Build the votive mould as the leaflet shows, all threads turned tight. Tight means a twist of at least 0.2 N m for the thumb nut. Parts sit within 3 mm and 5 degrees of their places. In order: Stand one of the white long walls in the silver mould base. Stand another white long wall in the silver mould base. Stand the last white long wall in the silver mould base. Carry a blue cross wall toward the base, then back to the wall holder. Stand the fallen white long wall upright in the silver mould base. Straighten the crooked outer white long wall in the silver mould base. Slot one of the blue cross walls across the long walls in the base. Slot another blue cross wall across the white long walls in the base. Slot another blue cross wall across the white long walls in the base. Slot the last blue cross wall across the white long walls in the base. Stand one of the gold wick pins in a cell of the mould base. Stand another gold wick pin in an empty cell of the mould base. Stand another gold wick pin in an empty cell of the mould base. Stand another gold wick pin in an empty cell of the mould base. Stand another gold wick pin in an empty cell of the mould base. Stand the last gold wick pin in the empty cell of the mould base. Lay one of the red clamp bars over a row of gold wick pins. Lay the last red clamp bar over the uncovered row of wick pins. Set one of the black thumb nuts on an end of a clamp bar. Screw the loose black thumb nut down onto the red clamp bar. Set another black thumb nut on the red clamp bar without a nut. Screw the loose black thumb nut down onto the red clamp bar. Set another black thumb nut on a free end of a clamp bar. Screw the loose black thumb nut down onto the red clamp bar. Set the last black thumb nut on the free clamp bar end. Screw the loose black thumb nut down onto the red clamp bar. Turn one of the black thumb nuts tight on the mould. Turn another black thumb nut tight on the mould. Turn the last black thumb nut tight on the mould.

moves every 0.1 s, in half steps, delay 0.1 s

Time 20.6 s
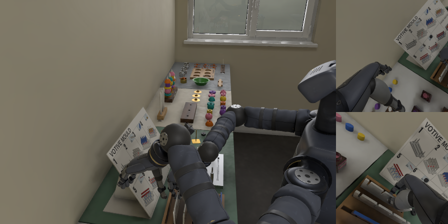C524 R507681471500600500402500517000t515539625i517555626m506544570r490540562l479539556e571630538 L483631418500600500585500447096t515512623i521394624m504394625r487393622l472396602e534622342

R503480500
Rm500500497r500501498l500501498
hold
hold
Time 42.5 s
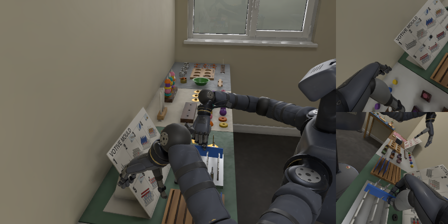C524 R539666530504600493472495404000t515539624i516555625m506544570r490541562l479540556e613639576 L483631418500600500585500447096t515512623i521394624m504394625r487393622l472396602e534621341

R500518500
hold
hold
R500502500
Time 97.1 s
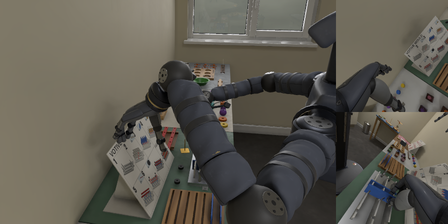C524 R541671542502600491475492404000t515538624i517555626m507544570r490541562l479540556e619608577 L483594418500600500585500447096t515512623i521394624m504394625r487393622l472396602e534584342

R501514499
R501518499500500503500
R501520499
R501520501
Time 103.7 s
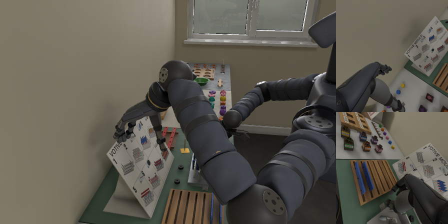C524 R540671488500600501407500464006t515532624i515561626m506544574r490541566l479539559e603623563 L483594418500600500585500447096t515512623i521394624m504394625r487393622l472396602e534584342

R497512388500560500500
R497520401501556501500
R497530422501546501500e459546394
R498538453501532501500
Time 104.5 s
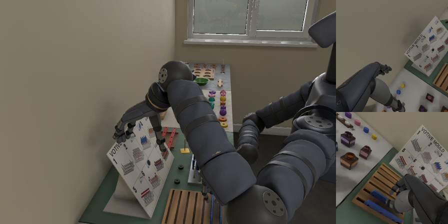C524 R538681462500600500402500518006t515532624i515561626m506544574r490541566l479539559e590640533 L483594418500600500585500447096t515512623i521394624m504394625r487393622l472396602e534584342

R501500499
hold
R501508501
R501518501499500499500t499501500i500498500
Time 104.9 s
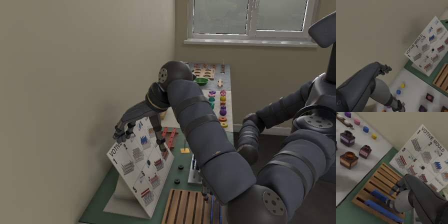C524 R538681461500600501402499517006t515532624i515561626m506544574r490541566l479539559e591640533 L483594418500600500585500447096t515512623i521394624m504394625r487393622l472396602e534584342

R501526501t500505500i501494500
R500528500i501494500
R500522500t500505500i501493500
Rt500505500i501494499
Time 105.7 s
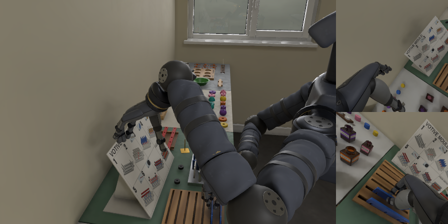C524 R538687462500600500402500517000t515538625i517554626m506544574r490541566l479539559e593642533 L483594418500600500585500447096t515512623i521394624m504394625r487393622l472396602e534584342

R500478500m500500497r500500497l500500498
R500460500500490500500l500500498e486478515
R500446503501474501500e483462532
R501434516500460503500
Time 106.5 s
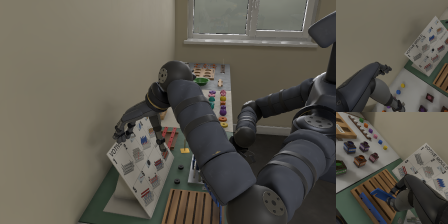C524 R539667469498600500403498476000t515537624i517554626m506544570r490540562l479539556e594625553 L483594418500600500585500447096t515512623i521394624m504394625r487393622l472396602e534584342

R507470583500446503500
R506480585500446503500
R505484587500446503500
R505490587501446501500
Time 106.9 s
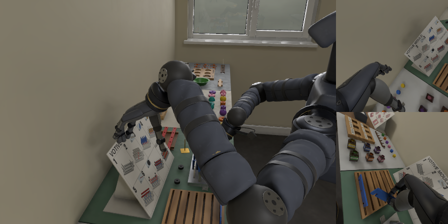C524 R540661487495600500420496440000t515537624i517554626m506544570r490540562l479539556e607611571 L483594418500600500585500447096t515512623i521394624m504394625r487393622l472396602e534584342

R506496588501446501500
R505502587500446503500
R505508587500446503500t502504499i500496499m500500499r500501499
R506520573499448501500
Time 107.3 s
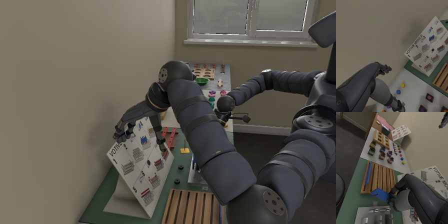C524 R541661505493600499448495415000t515537624i517554626m506544570r490540562l479539556e617604577 L483594418500600500585500447096t515512623i521394624m504394625r487393622l472396602e534584342

R505532554499454501500
R503536530500466503500
R501532513501478501500
R501522501
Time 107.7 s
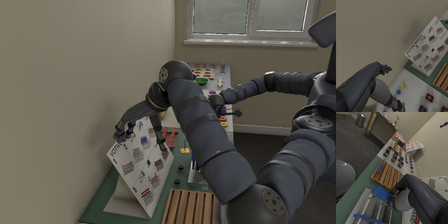C524 R542667516493600496475494403000t516537624i516554626m506544569r490541562l479539556e618609576 L483594418500600500585500447096t515512623i521394624m504394625r487393622l472396602e534584342

R501510499
hold
hold
R500500500500498500500
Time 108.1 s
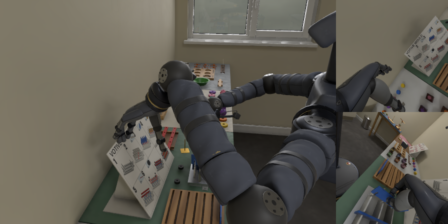C524 R542669516493600496477495403000t516537624i516554626m506544569r490541562l479539556e618609576 L483594418500600500585500447096t515512623i521394624m504394625r487393622l472396602e534584342

R500502500500496500500
R501506501499492501500
R501510501497490503500
R501510501497490503500
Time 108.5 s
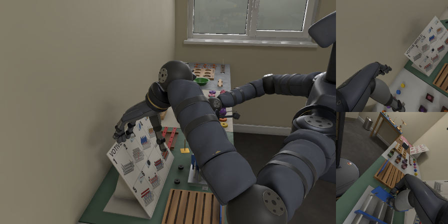C524 R543670516493600495481494402000t516537624i516554626m506544569r490541562l479539556e617610575 L483594418500600500585500447096t515512623i521394624m504394625r487393622l472396602e534584342

R501510501497492500500
R501514501
R500518500500500497500
R500518500
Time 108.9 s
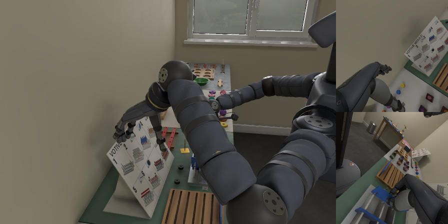C524 R543673516493600493486492401000t516537624i516554626m506544569r490541562l479539556e617612574 L483594418500600500585500447096t515512623i521394624m504394625r487393622l472396602e534584342

R499518501
R500518500t500504499e496502498
R500512500
R500504500
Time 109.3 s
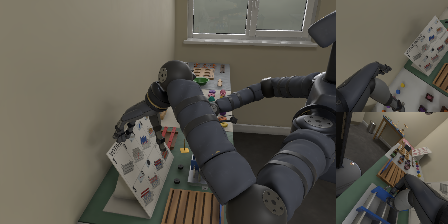C524 R543677516494600494485493401000t516537624i516554626m506544569r490541562l479539556e616613574 L483594418500600500585500447096t515512623i521394624m504394625r487393622l472396602e534584342

hold
hold
hold
R501500499499504501500
R501502499
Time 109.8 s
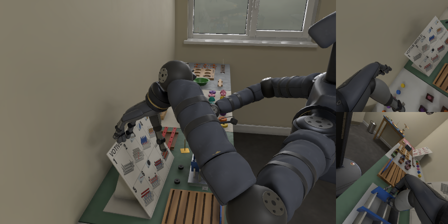C524 R543677516493600494485493401000t516537624i516554626m506544569r490541562l479539556e616613574 L483594418500600500585500447096t515512623i521394624m504394625r487393622l472396602e534584342

R501504499
R500504500
R500504500
R500504500
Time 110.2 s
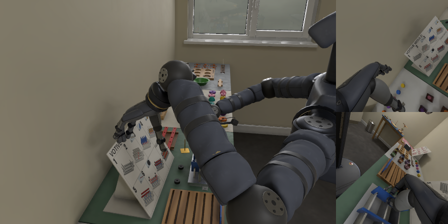C524 R543678516493600493484492402000t516537624i516554626m506544569r490541562l479539556e617614574 L483594418500600500585500447096t515512623i521394624m504394625r487393622l472396602e534584342

R500504500
hold
R500504500
R500506500500500503500
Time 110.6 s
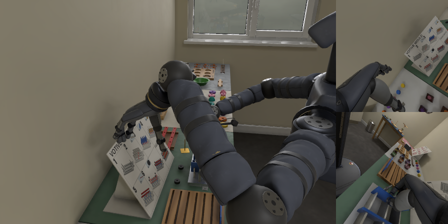C524 R543679516493600493484492402000t516537624i516554626m506544569r490541562l479539556e617614574 L483594418500600500585500447096t515512623i521394624m504394625r487393622l472396602e534584342

R503506500
R503506500500500503500
R503508500501500504500
R503508500
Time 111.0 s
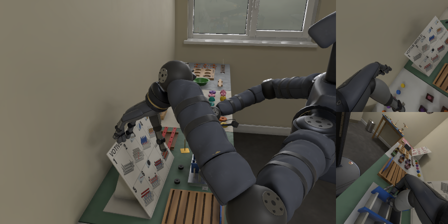C524 R543680516491599493484492402000t516537624i516554626m506544569r490541562l479539556e618615574 L483594418500600500585500447096t515512623i521394624m504394625r487393622l472396602e534584342

hold
hold
R500500500
hold
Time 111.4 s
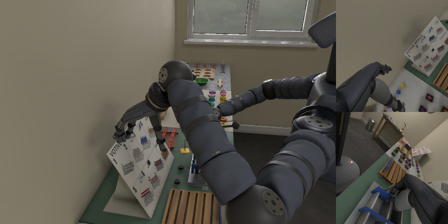C524 R543681516490599494484492402000t516537624i516554626m506544569r490541562l479539556e618616574 L483594418500600500585500447096t515512623i521394624m504394625r487393622l472396602e534584342

R500502500t500507498i501494498m500500499l500501499
R500504500503500497500i501493498m500500498r499500498
R499508499506502492500m500500497l500501498
R496514498508502488500r500501497
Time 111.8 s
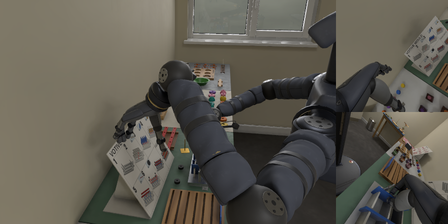C524 R543682516493600496483494402000t515538624i516553626m506544567r490541560l478540555e617615573 L483594418500600500585500447096t515512623i521394624m504394625r487393622l472396602e534584342

R496516498508500488500t501507498
R497512500508500491500m500500499l501500499
hold
R500502500
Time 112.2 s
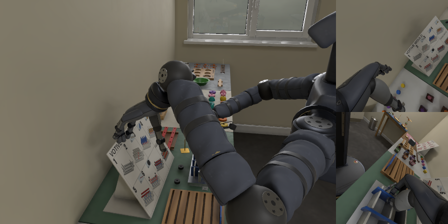C524 R543685516499600500483500402000t516538624i516553626m506544566r490542558l479540553e612615572 L483594418500600500585500447096t515512623i521394624m504394625r487393622l472396602e534584342

hold
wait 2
Rt500503499i500497499
Rt499500500i500501500
Rt500498500i500502500
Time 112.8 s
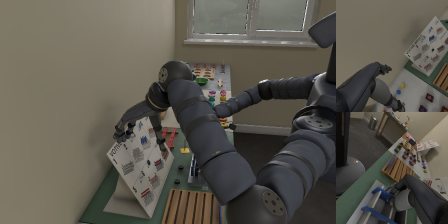C524 R543685516499600500483500402000t515537624i516554626m506544566r490542558l479540553e612615572 L483594418500600500585500447096t515512623i521394624m504394625r487393622l472396602e534584342

Rt500497500i500503500
Rt500496500i499504500
R501500499t500495500i499509500m500500502r500500502l500500502
Rt500498500i499509500m500499505r500499504
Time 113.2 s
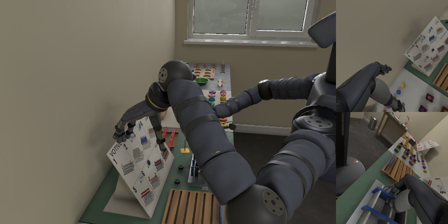C524 R542685516499600500482500402002t515533624i516556625m506544566r490542559l479540553e613615572 L483594418500600500585500447096t515512623i521394624m504394625r487393622l472396602e534584342

Ri499509499r500499504
Ri499506499m500500505r500499504l500500502
Rm500500502r500499503
Rm500500502r500499503
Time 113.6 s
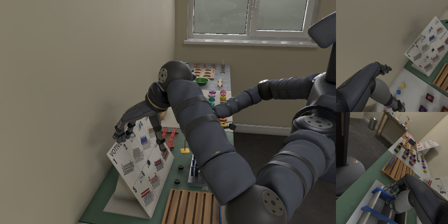C524 R543685516499600500482500402007t515532624i515564624m507543572r491541564l478540556e613615572 L483594418500600500585500447096t515512623i521394624m504394625r487393622l472396602e534584342

R501498499i500501501m500500502l500500502
R501490499i500500501r499500502
R501478499i500499501r499500502
R502460496500512500500i500498500l500499501
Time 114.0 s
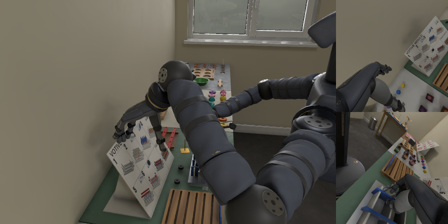C524 R543683515499600500483500402007t515532624i515565625m507543574r490540566l478540558e613614572 L482594418500600500585500447096t515512623i521394624m504394625r487393622l472396602e534584342

R502440490500532500500i500497500r500501500e519462521
R503438476500548500500i500497500r500500499
R505452455501556499500l501499501
R507466435500558500500
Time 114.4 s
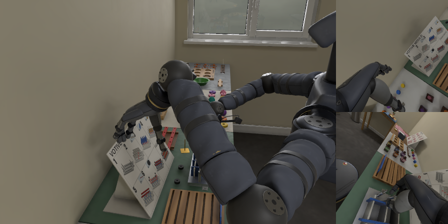C524 R543671510500600501454501411006t515532624i515562626m507543574r490540566l478539559e616607576 L483594418500600500585500447096t515512623i521394624m504394625r487393622l472396602e534584342

R507480424500558500500e493518493
R509490420500558500500e492568475
R509498417500562500500e487604455
R508504407499570501500e467608433
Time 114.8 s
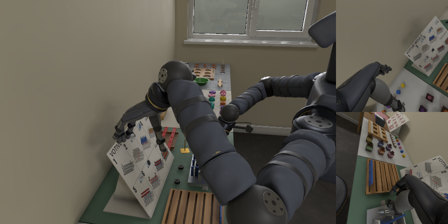C524 R545669493501600501421501438005t515532624i515562626m507543574r490540566l479539560e614618571 L483594418500600500585500447096t515512623i521394624m504394625r487393622l472396602e534584342

R507512400500578503500
R506518396500582503500
R507528405501578501500
R507540427500568500500
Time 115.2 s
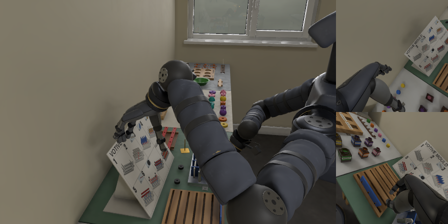C524 R546672472500600500400500490005t515532624i515562626m507543574r490540566l479539560e602639549 L482594418500600500585500447096t515512623i521394624m504394625r487393622l472396602e534584342

R506546452501552501500
R504542478501532501500
R502530496500516500500
Re500502497
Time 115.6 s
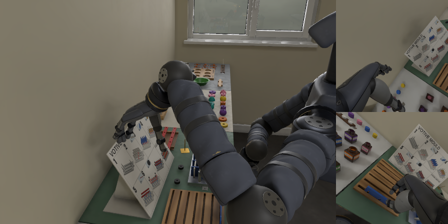C524 R547680466500600500402500517005t515532624i515562626m507543574r490540566l479539560e601648536 L483594418500600500585500447096t515512623i521394624m504394625r487393622l472396602e534584342

hold
R500500500
hold
R501504501
R501510501501498499500
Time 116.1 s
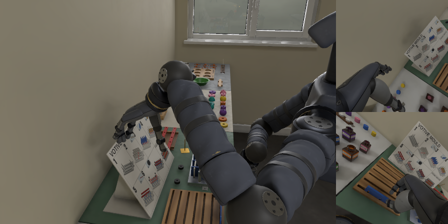C524 R547681466500600500402500518005t515532624i515562626m507543574r490540566l479539560e601647536 L483594418500600500585500447096t515512623i521394624m504394625r487393622l472396602e534584342

R501516501
R500522500
R500524503t500505500i501495500
R501520501
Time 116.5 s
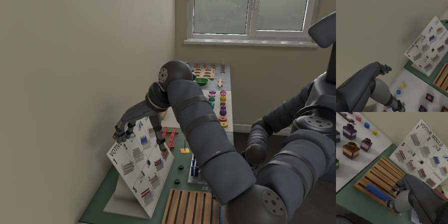C524 R547685466500600501401500517005t515532624i515562626m507543574r490540566l479539560e602648537 L483594418500600500585500447096t515512623i521394624m504394625r487393622l472396602e534584342

R500514500i501494500
Rt500504500i501494500
Rt500504500i501494500
Rt499501500
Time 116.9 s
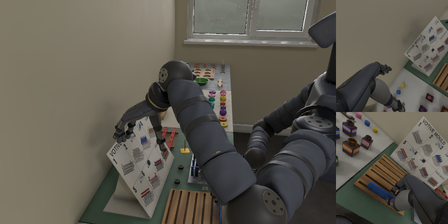C524 R547687466500600501401500517000t515537625i517555626m507543574r490540566l479539560e603649536 L483594418500600500585500447096t515512623i521394624m504394625r487393622l472396602e534584342

Rt500503499i500496498m500500499r500500499l500501499
R500494500m500500497r500501498l500501498
R500482500t501507498i501495498r500500497
R500460503500494500500i501494499m500500497r500500497l500500498e487482512
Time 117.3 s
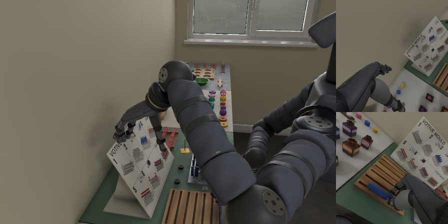C524 R547686466500600501401500517000t515537625i516554626m507543572r490540565l479540558e603649536 L483594418500600500585500447096t515512623i521394624m504394625r487393622l472396602e534584342

R500438508499480501500e481468530
R499426525499466501500e490454557
R498428555497458500500
R495438582497454500500
